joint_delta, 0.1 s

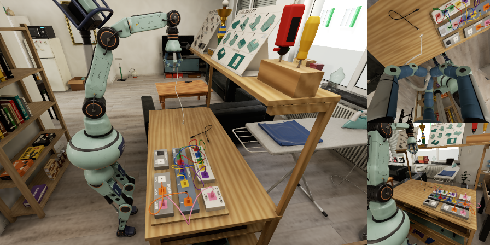R joints -12 12 65 -5 99 159, 462 71 1348, 0 -8 -100, -84 -53 4, 7, tips 0 -12 131, 9 6 132, -11 6 130. Torso joints 316. Base. Camera 358 -978 1580, 13 86 -50, 99 -15 0

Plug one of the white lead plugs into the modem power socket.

R500500500500500500493t500504497i497498499m507493493 B500500500
